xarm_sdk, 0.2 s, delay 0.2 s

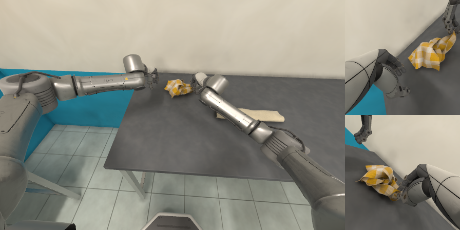R 822 -88 876, 38 15 -91, 85 34 41, 0, tips 18 46 133, 25 61 135, 7 62 135, -11 56 131. L 804 151 901, 14 -3 -99, -96 25 -14, 40, tips 14 -23 134, 25 -79 135, 6 -79 135, -11 -79 131. Base. Head 3 48. Camera 136 5 1386, 67 4 -75, 5 -100 0
right.set_servo_cartesian([821.9, -87.6, 875.6, 155.7, 0.2, 111.5])
right.set_gripper_position(0)
right.move_thumb(17.9, 46.0, 133.1)
right.move_index(25.3, 61.3, 135.4)
right.move_middle(6.7, 61.5, 135.0)
right.move_ring(-11.2, 55.6, 131.3)
left.set_servo_cartesian([803.7, 150.7, 901.3, -171.9, 0.0, -104.5])
left.set_gripper_position(328)
left.move_thumb(14.0, -22.8, 134.1)
left.move_index(24.6, -79.1, 135.2)
left.move_middle(6.5, -79.0, 135.0)
left.move_ring(-11.2, -79.4, 131.3)
base.move(0.0, 0.0, 0.0)
head.move(3.1, 47.9)

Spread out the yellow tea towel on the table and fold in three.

right.set_servo_cartesian([799.8, -81.9, 916.9, 155.9, -0.1, 114.3])
right.move_thumb(19.9, 69.8, 122.0)
right.move_index(22.0, 45.7, 129.2)
right.move_middle(6.0, 54.5, 131.8)
right.move_ring(-11.3, 56.0, 131.3)
left.set_servo_cartesian([803.6, 150.3, 901.7, -171.9, 0.1, -104.5])
left.set_gripper_position(326)
left.move_thumb(13.9, -22.2, 134.1)
left.move_index(24.7, -79.5, 135.3)
left.move_middle(6.5, -79.7, 135.1)
left.move_ring(-11.2, -79.3, 131.3)
